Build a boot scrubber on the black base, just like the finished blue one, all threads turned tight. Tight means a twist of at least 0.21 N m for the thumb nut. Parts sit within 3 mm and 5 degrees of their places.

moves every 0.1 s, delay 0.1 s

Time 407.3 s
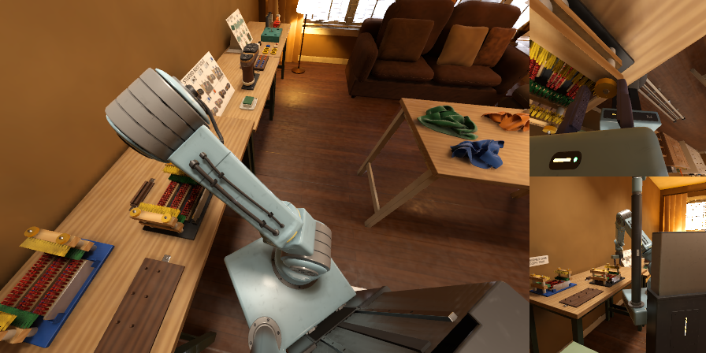C554 R433634364500600500563500578041e463538303

R492500503500444500500
R491500501500442500500
R490499499500442500500
R491500496500443500500
R492500495500443500500
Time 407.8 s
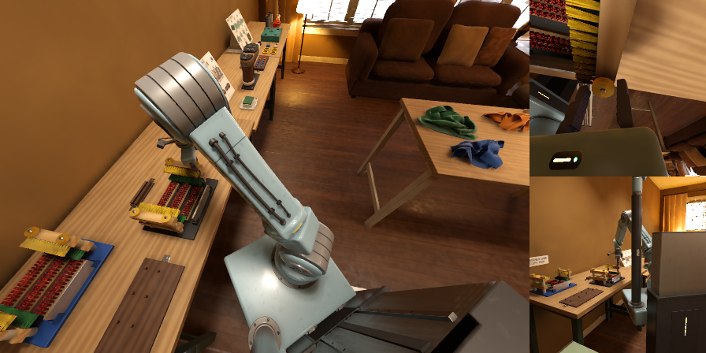C554 R429633366500600500465500593041e469537311

R493500493500441500500
R495500492500442500500
R497500490500442500500
R499500490500442500500
R501500490500442500500
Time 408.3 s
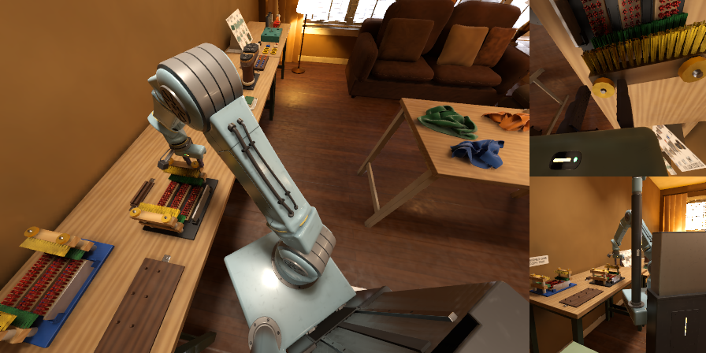C554 R426633362501600501400500510041e475535317

R504500491500442500500
R506500492500442500500
R507500493500442500500
R508500496500444500500
R509500497500445500500
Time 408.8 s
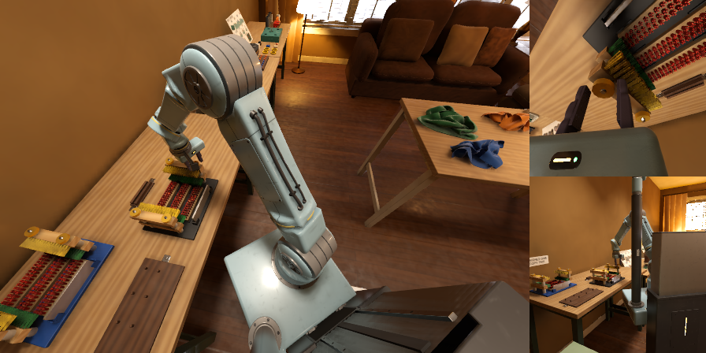C554 R428633357500600501439501421041e482533322

R509500499500445500500
R509500501500446500500
R509500503500446500500
R508500504500446500500
R507501506500447500500
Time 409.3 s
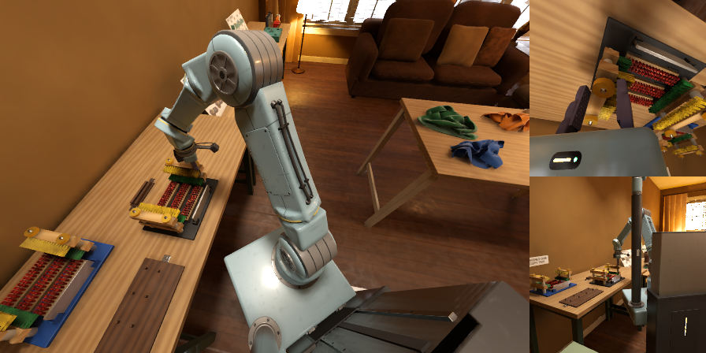C554 R433633357500600501548501412041e491533328

R505501507500447500500
R504500507500452500500
R502500507500459500500
R499500505500473500500
R495500502500490500460
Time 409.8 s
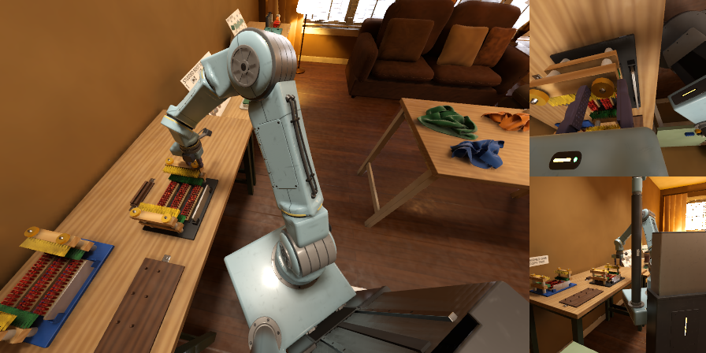C554 R435634361500600501599500487041e497535336

R495500500500498500500
hold
hold
hold
hold
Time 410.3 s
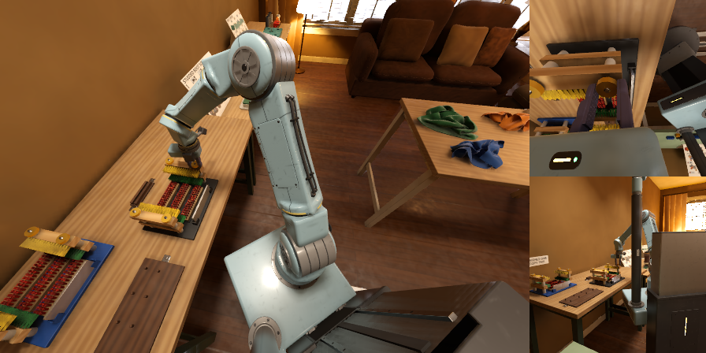C554 R434634361500600501600500497027e497536337

R500500500500501500500
R500500499500512500500
R499501497500527500500
R498501496500540500500
R497501495500548500500
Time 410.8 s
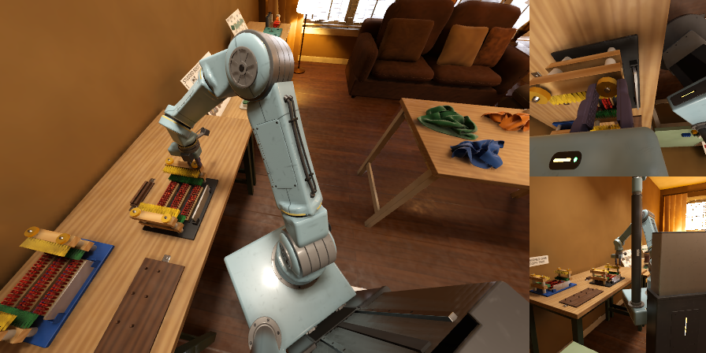C554 R434634360500600501597500477027e495536335

R496501496500552500500
R495501497500553500500
R495501498500554500500
R494501499500554500500
R494501500500555500500
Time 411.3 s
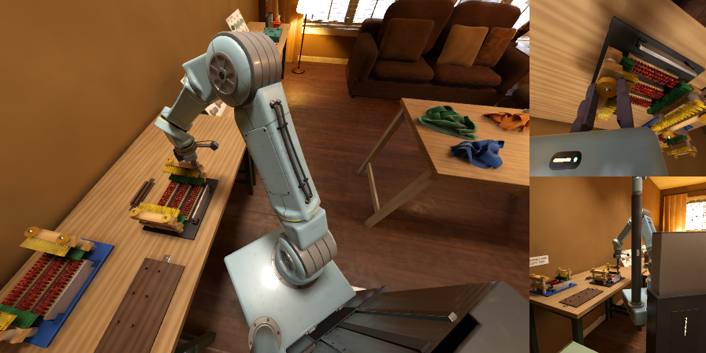C554 R432634358500600501534501406027e489534328

R494501501500555500500
R495501503500555500500
R495501504500557500500
R496501505500558500500
R497501506500558500500
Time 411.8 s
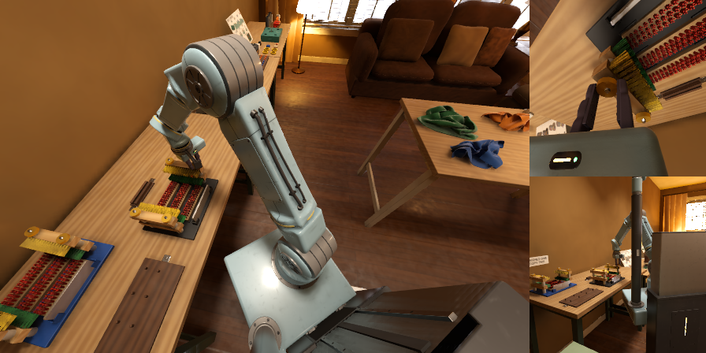C554 R428634359501600501434501425027e481534321

R498501506500558500500
R500501507500558500500
R501501507500558500500
R503501506500558500500
R504501506500558500500
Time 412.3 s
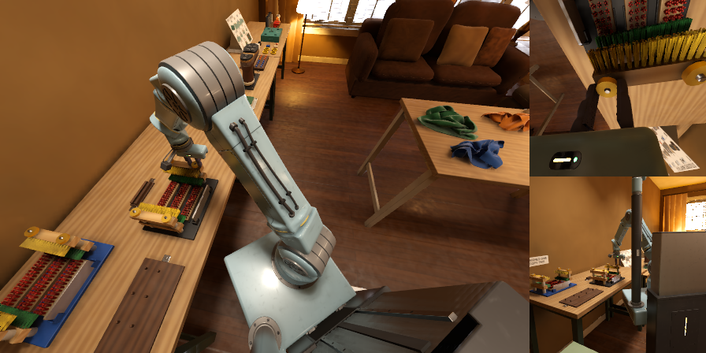C554 R427634362500600500403500526027e474535316

R505501504500558500500
R506501503500558500500
R507501502500558500500
R507501501500558500500e491502488
R507501499500558500500e490502488
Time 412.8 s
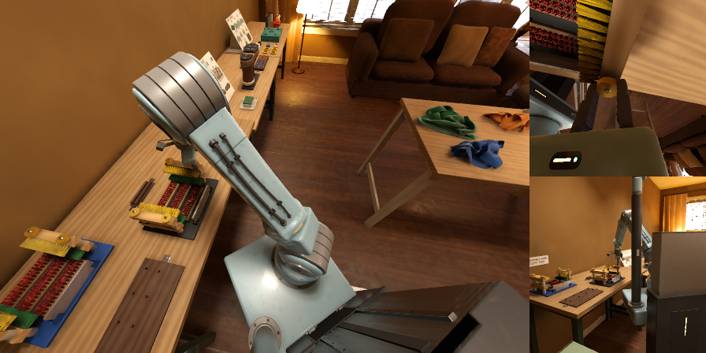C554 R430634364500600500481500598027e468537309

R506501498500556500500e489503485
R505501497500549500500
R503500497500537500500
R502500498500520500500
hold
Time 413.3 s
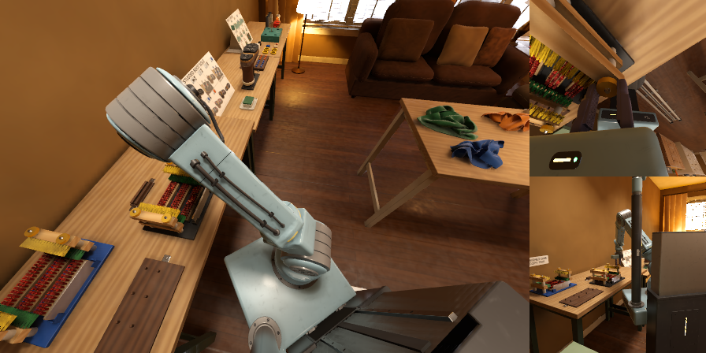C554 R433634363500600500569500572027e463538302

R500500500
hold
R500500500500500500514
hold
hold
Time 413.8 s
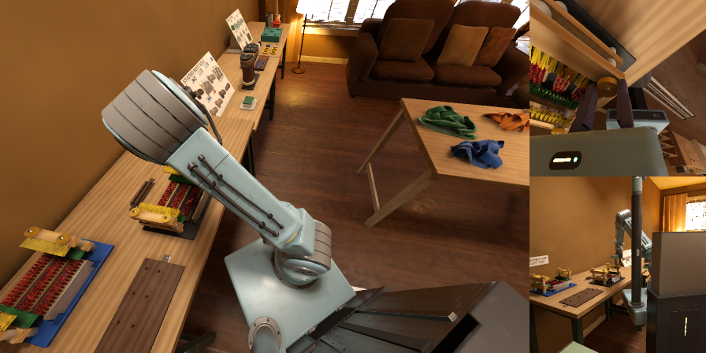C554 R433634363500600500573500568032e462538301

hold
R500500501500496500500
R500500504500482500500
R499499507500467500500
R496499507500454500500
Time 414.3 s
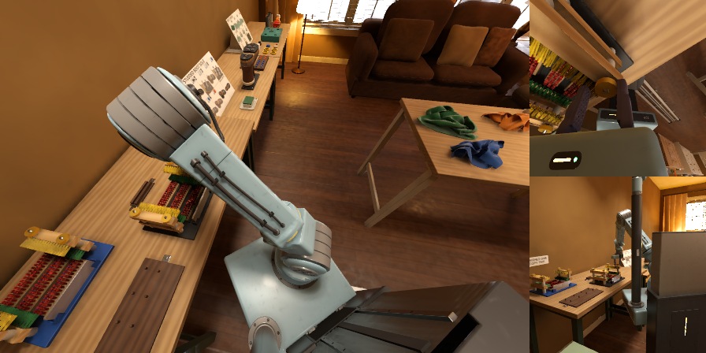C554 R433634365500600500559500581041e463538303

R492499504500445500500
R491500501500443500500
R490500500500441500500
R491500497500442500500
R492500495500442500500
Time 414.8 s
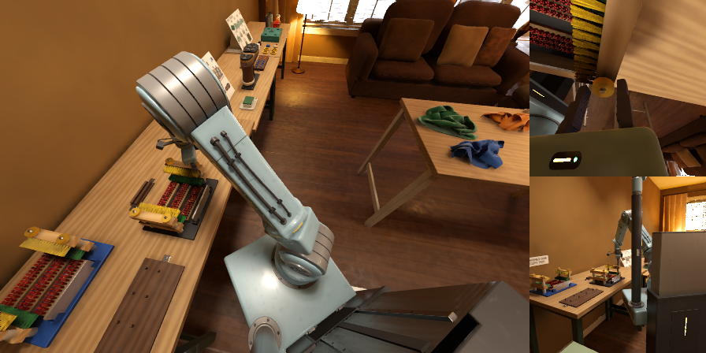C554 R429633366500600500459500591041e469537311

R493500493500442500500
R494500492500442499500
R496500491500442500500
R499500491500442500500
R502500491500442500500
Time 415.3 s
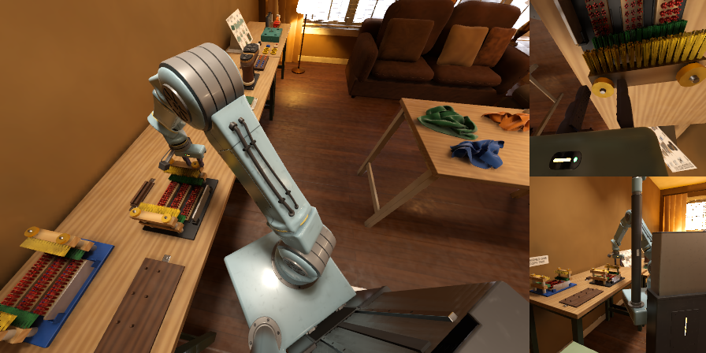C554 R426634362500600500400500503041e475536317

R503500490500442500500
R505500491500441500500
R506500493500443500500
R508500495500444500500
R509500497500445500500
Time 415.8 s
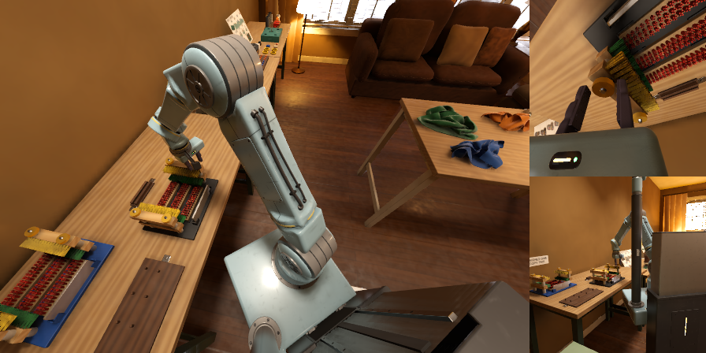C554 R428634357500600501453501412041e482534322

R509500498500445500500
R509500500500445500500
R509500502500446500500
R508500505500446500500
R507500506500447500500
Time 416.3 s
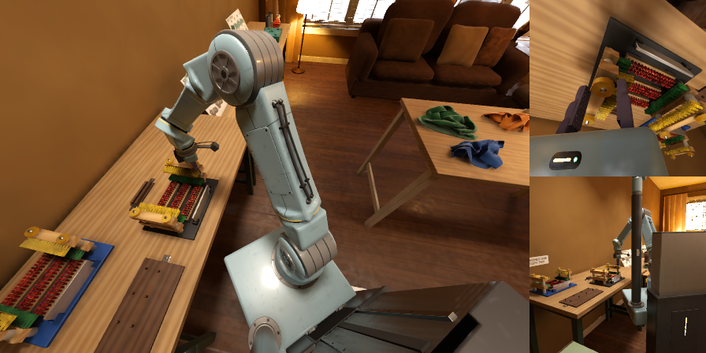C554 R433634357500600501554501416041e490533328

R506500507500447500500
R504500507500451500500
R502501507500457500500
R500501505500470500500
R496500502500487500500
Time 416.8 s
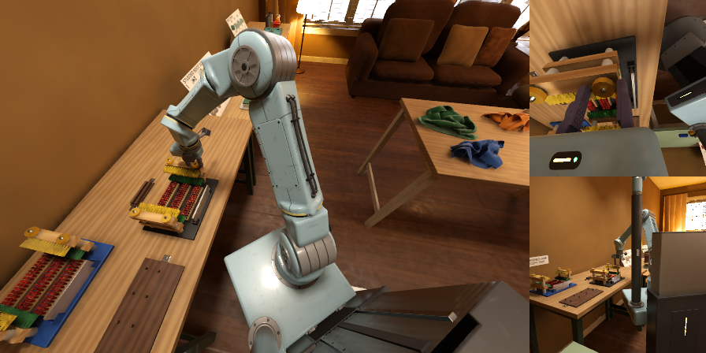C554 R435634361500600501599500490041e497535336

R494500500500497500460
hold
hold
hold
hold
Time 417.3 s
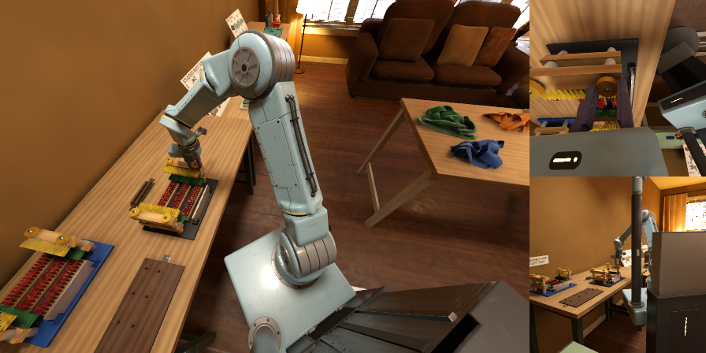C554 R434634361500600501600500497027e496537337

hold
R499500499500509500500
R499500498500524500500
R498500496500538500500
R497500496500547500500
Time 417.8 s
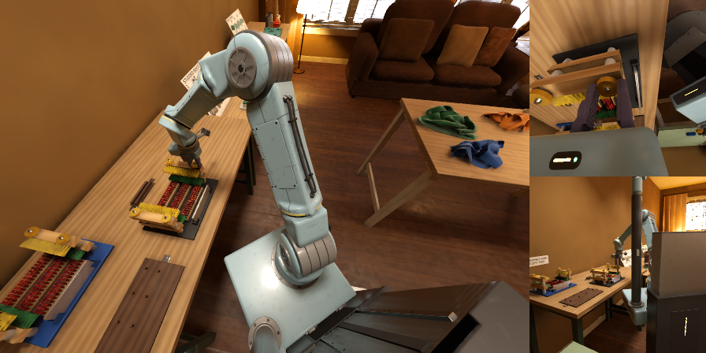C554 R434634360500600501596500472027e495536336

R496500496500552500500
R495500497500553500500
R495500498500554500500
R494500499500554500500
R494500500500556500500
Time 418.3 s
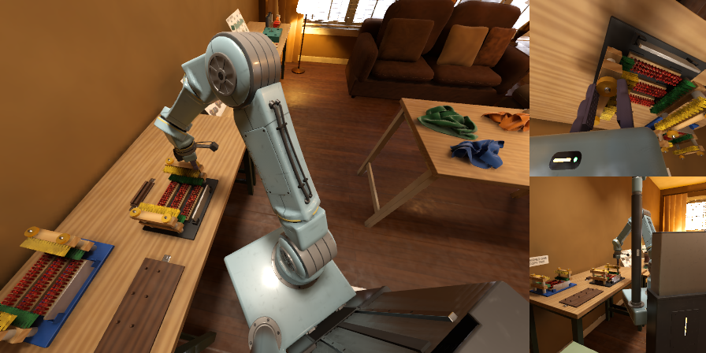C554 R431634358501600501530501404027e489534328

R494500501500556500500
R494500503500556500500
R495500504500556500500
R496500505500558500500
R497500506500558500500
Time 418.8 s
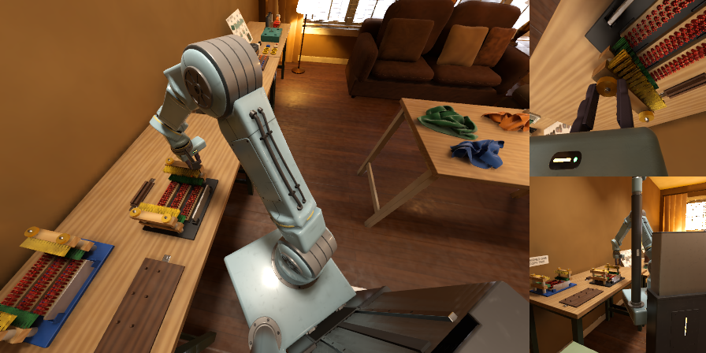C554 R428634359501600500429501429027e482534322

R498500506500557500500
R500500507500558500500
R501500507500559500500
R502500506500558499500
R504500506500558499500
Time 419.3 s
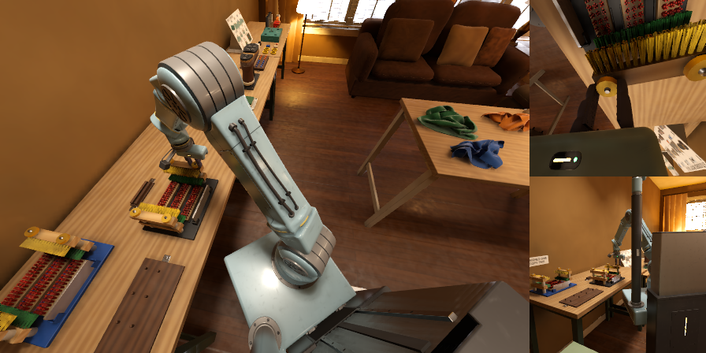C554 R427634362500600500405500533027e475535316

R505500505500558499500
R506500504500558499500
R506500502500558500500
R506500501500557500500
R506500499500558500500e490503488
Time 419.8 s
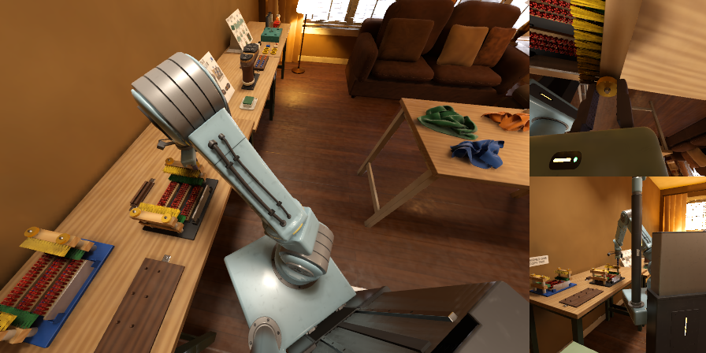C554 R430634364500600500488500599027e468537309

R506500498500557500500
R505500498500551500500
R503500498500540500500
R502500499500524500500
R500500500500508500500
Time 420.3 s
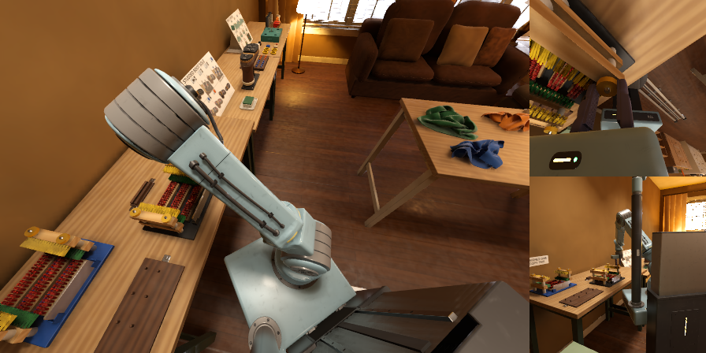C554 R433634363500600500571500570027e463538302

hold
hold
R500500500500499500514
hold
hold
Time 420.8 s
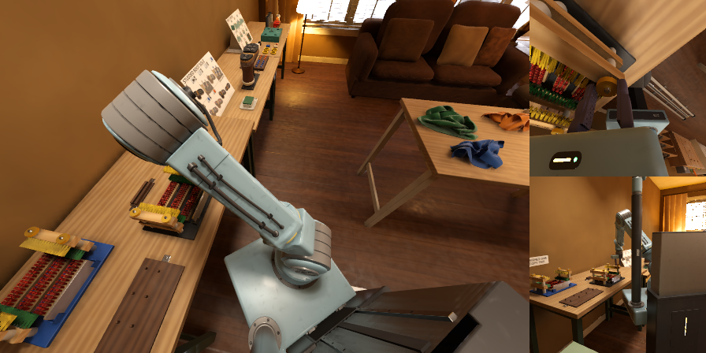C554 R433634363500600501573500568034e462538301

hold
R500500502500493500500
R500499506500478500500
R498499507499462500500
R495499506499450500500
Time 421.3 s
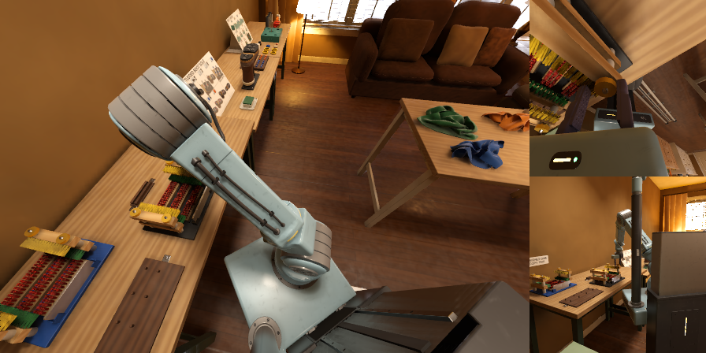C554 R433633365500600500555500583041e464538303

R491500503500444500500
R490500501500442500500
R490500499500442500500
R491500497500442500500
R492500494500442500500
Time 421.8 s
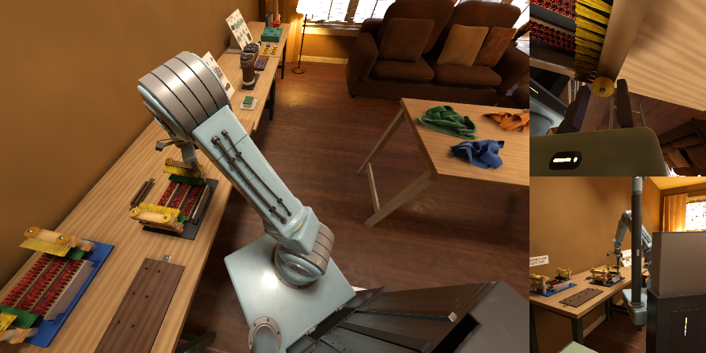C554 R428633366500600500452500588041e469537312

R494500492500443500500
R496500491500442500500
R497500491500442500500
R499500491500442500500
R502500490500442500500
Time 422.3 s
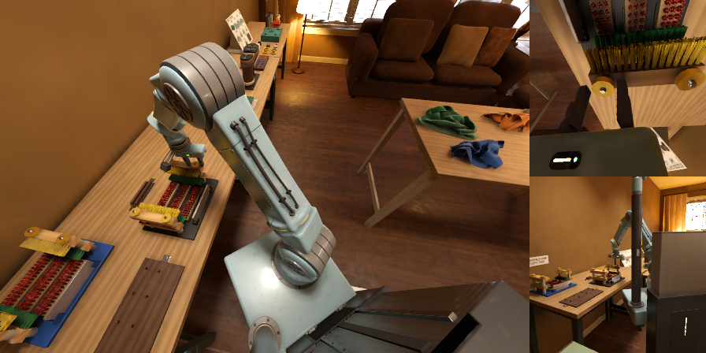C554 R426634361501600501400501496041e475536317

R504500491500442500500
R505500492500442500500
R507500494500443500500
R508500495500443500500
R509500497500445500500
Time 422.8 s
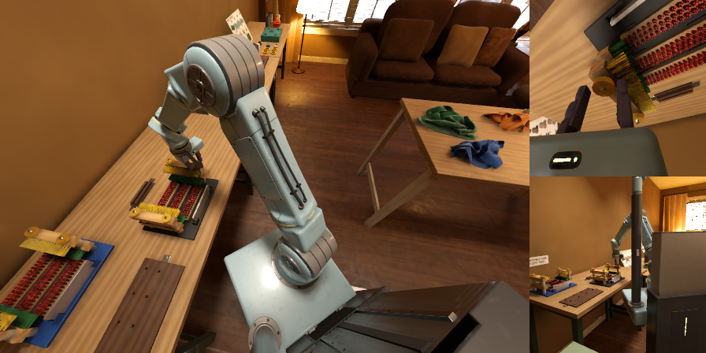C554 R428634357500600501459501409041e482534322

R509500499500445500500
R510500501500445500500
R509500503500446500500
R508500505500447500500
R506500506500447500500
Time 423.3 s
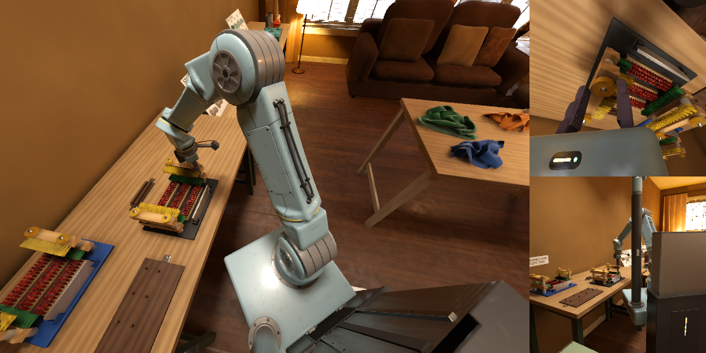C554 R433634357500600501559501419041e491533328

R505500507500447500500
R504500507500453500500
R502501507500460500500
R498500504500474500500
R495500502500491500460
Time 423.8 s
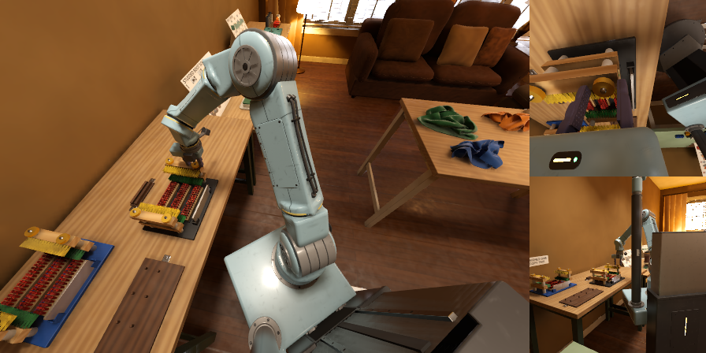C554 R435634361500600501600500493041e497536336

R496501500500499500500
R498501500
hold
hold
hold
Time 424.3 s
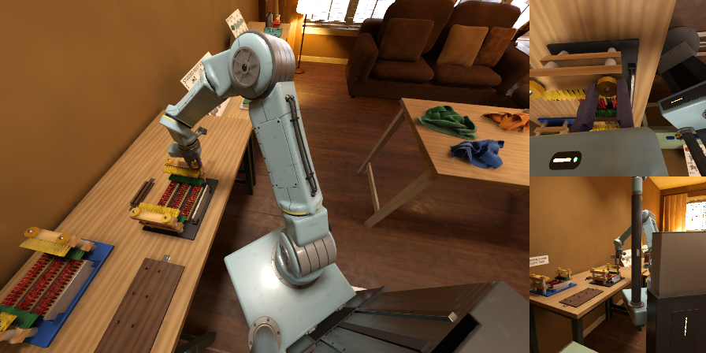C554 R434634361500600501600500497027e496537337

R499500500500501500500
R499500498500513500500
R499500497500529500500
R498500496500541500500
R497500495500549500500
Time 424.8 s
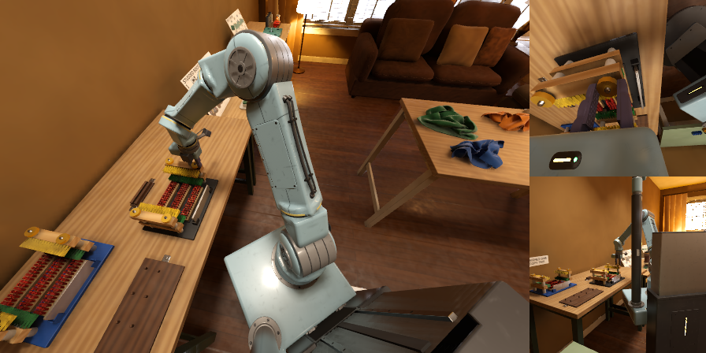C554 R434634360500600501594500467027e495536335

R495500496500552500500
R494500497500553500500
R494500498500554500500
R493500499500554500500
R493500500500555500500
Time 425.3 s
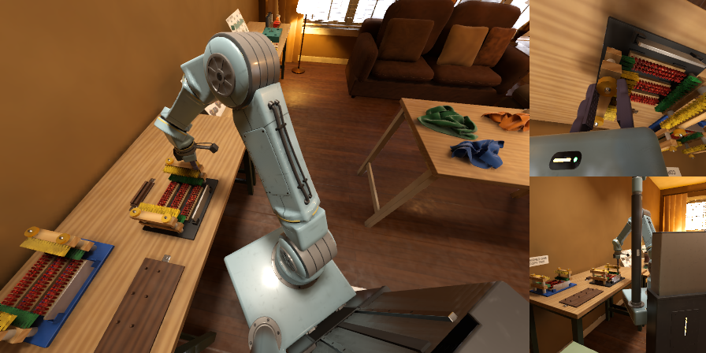C554 R431634358500600501523501403027e489534328

R493500502500556500500
R493500503500556500500
R494500505500557500500
R495500506500558500500
R496500507500558500500
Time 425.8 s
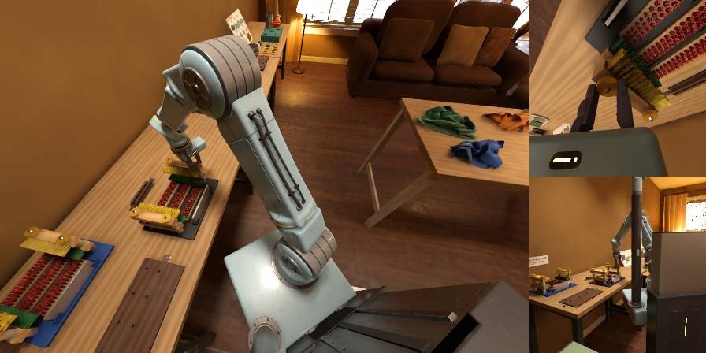C554 R428634359501600500425501434027e481534321

R498500507500558500500
R499500508500559500500
R501500508500558500500
R503500507500557500500
R504500506500558500500
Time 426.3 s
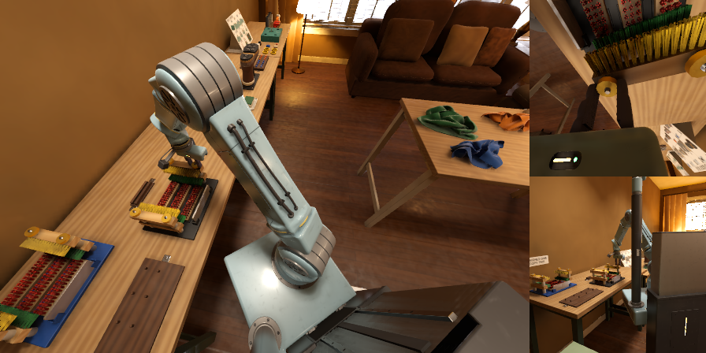C554 R427634363500600500408500538027e474535316

R505500505500559500500
R506500504500558500500
R507500503500558499500e491502490
R507500501500557499500
R507500499500559500500
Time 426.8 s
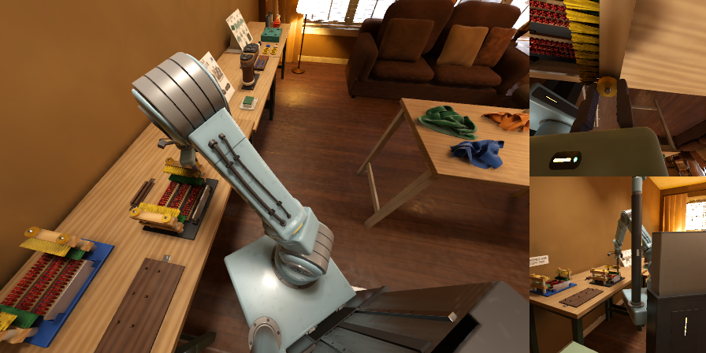C554 R430634365500600500494500600027e468537310

R506500498500556500500
R505500497500548500500
R503500498500536500500
R502500499500519500500
hold
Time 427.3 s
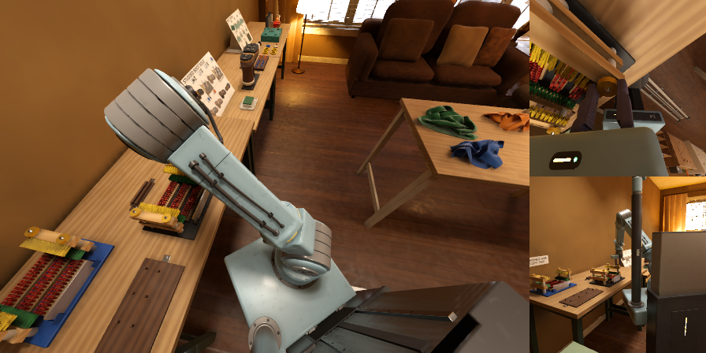C554 R433634364500600500572500569027e463538302

R500500500
hold
R500500500500500500514
hold
hold
hold
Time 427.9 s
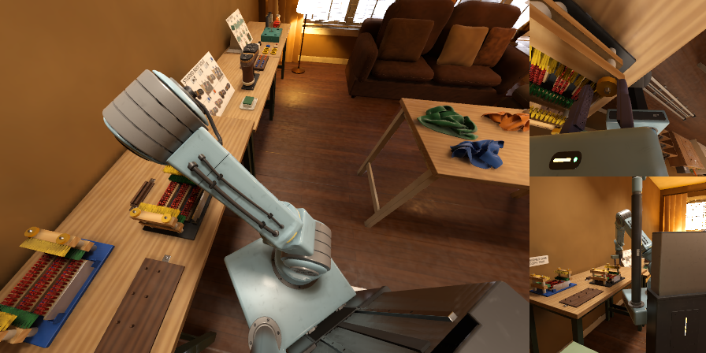C554 R433634363500600500573500568037e462538302

R500500501500495500500
R500499504500480500500
R499499507500465500500
R496499507500453500500
R492499504500445500500
